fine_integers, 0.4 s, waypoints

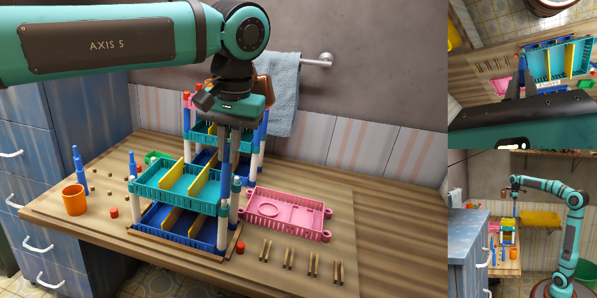R 532 -265 282, 0 0 -100, -24 97 0, 11. Camera 111 -514 563, 75 46 -48, 55 -84 5
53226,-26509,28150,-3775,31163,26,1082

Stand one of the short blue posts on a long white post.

53195,-26351,27495,-3777,31164,10,0
